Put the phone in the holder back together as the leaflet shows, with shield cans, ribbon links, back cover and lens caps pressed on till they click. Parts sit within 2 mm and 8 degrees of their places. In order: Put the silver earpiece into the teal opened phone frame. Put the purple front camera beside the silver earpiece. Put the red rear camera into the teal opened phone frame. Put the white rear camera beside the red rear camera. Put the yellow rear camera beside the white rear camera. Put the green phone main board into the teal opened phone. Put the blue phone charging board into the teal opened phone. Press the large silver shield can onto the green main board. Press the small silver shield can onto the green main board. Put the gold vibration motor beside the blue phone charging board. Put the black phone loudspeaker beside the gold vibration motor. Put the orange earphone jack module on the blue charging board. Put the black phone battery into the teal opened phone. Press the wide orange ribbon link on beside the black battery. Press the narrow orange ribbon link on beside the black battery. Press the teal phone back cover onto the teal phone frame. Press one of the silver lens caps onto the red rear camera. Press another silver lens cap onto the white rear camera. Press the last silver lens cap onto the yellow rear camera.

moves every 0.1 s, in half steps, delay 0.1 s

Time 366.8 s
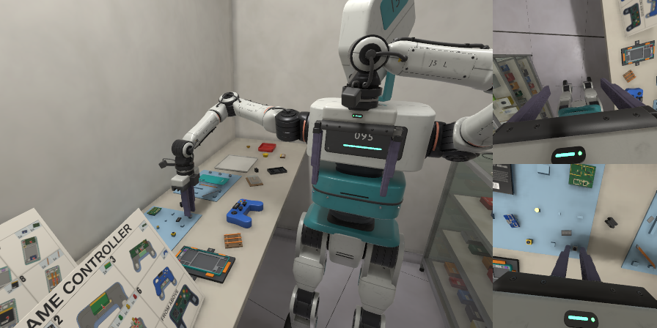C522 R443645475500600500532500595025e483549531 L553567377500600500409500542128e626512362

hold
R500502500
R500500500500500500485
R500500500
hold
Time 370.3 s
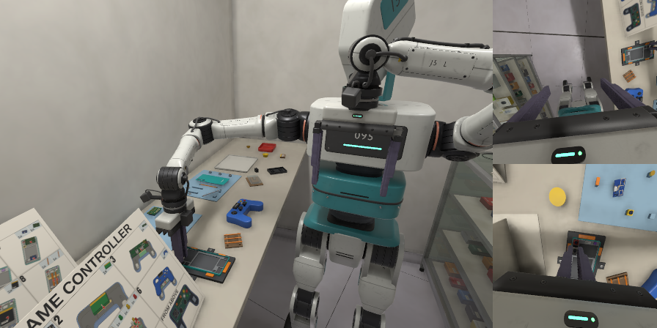C522 R449644410500600499534500594012e459564484 L553567377500600500409500542128e626512362

R500514500
R500508500
hold
hold
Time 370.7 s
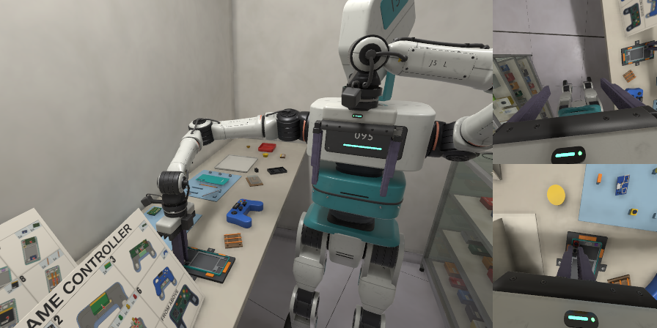C522 R449646410500600499534500594012e459564483 L553567377500600500409500542128e626512362

R500500500500500500503
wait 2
R499494502
R499490502500500500485
R500492500
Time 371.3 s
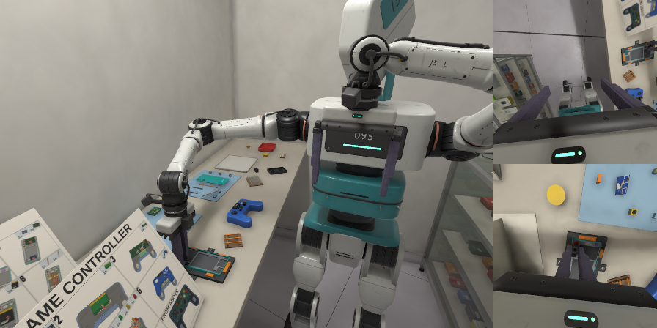C522 R449646410500600500534500594015e459564484 L553567377500600500409500542128e626512362

hold
hold
hold
hold
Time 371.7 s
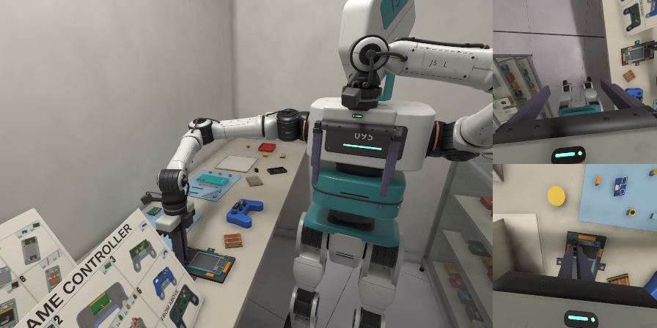C522 R449645410500600500534500594000e459564484 L553567377500600500409500542128e626512362

hold
R500504500
R500508500
R500510500
R500508500
